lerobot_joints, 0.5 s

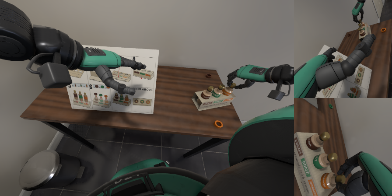R joints -30 39 59 116 75 -72 -50, 339 -548 123, 22 -26 -94, 90 43 9, 15, tips 14 30 124, 23 59 125, 6 60 125, -10 43 56, -22 42 51. L joints 83 47 -66 130 81 -63 15, 368 -14 240, 5 -12 -99, -38 91 -14, 82, tips 116 -44 45, 27 -143 97, 3 -139 116, -7 -127 114, -17 -39 55. Torso joints 262. Base. Camera 120 -24 487, 57 -20 -80, -29 -96 3
{"right_j1.pos": -29.8, "right_j2.pos": 39.4, "right_j3.pos": 59.4, "right_j4.pos": 116.5, "right_j5.pos": 74.9, "right_j6.pos": -71.9, "right_j7.pos": -50.2, "right_grip.pos": 15, "right_thumb_x.pos": 14.2, "right_thumb_y.pos": 30.0, "right_thumb_z.pos": 124.2, "right_index_x.pos": 23.3, "right_index_y.pos": 59.1, "right_index_z.pos": 125.2, "right_middle_x.pos": 5.6, "right_middle_y.pos": 60.5, "right_middle_z.pos": 124.9, "right_ring_x.pos": -9.8, "right_ring_y.pos": 43.3, "right_ring_z.pos": 55.6, "right_little_x.pos": -21.9, "right_little_y.pos": 42.2, "right_little_z.pos": 50.9, "left_j1.pos": 83.3, "left_j2.pos": 47.4, "left_j3.pos": -66.2, "left_j4.pos": 130.3, "left_j5.pos": 81.4, "left_j6.pos": -63.0, "left_j7.pos": 15.2, "left_grip.pos": 86, "left_thumb_x.pos": 115.9, "left_thumb_y.pos": -44.1, "left_thumb_z.pos": 45.4, "left_index_x.pos": 27.1, "left_index_y.pos": -143.0, "left_index_z.pos": 97.1, "left_middle_x.pos": 2.7, "left_middle_y.pos": -139.4, "left_middle_z.pos": 116.0, "left_ring_x.pos": -7.1, "left_ring_y.pos": -127.1, "left_ring_z.pos": 113.6, "left_little_x.pos": -16.9, "left_little_y.pos": -39.5, "left_little_z.pos": 54.7, "t1.pos": 262.2, "forward.pos": 0.0, "left.pos": 0.0, "turn_left.pos": 0.0}

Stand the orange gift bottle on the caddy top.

{"right_j1.pos": -29.7, "right_j2.pos": 42.1, "right_j3.pos": 58.7, "right_j4.pos": 115.5, "right_j5.pos": 74.4, "right_j6.pos": -73.6, "right_j7.pos": -48.0, "right_grip.pos": 0, "right_thumb_x.pos": 15.6, "right_thumb_y.pos": 51.0, "right_thumb_z.pos": 117.2, "right_index_x.pos": 21.5, "right_index_y.pos": 48.4, "right_index_z.pos": 121.2, "right_middle_x.pos": 5.4, "right_middle_y.pos": 51.1, "right_middle_z.pos": 120.9, "right_ring_x.pos": -9.8, "right_ring_y.pos": 43.5, "right_ring_z.pos": 55.4, "right_little_x.pos": -21.6, "right_little_y.pos": 42.2, "right_little_z.pos": 51.1, "left_j1.pos": 83.3, "left_j2.pos": 47.5, "left_j3.pos": -66.2, "left_j4.pos": 130.4, "left_j5.pos": 81.4, "left_j6.pos": -63.0, "left_j7.pos": 15.2, "left_grip.pos": 85, "left_thumb_x.pos": 115.9, "left_thumb_y.pos": -43.8, "left_thumb_z.pos": 44.6, "left_index_x.pos": 27.0, "left_index_y.pos": -143.1, "left_index_z.pos": 97.0, "left_middle_x.pos": -1.3, "left_middle_y.pos": -138.5, "left_middle_z.pos": 116.6, "left_ring_x.pos": -3.3, "left_ring_y.pos": -127.3, "left_ring_z.pos": 112.9, "left_little_x.pos": -16.6, "left_little_y.pos": -39.0, "left_little_z.pos": 55.1, "t1.pos": 262.2, "forward.pos": 0.0, "left.pos": 0.0, "turn_left.pos": 0.0}
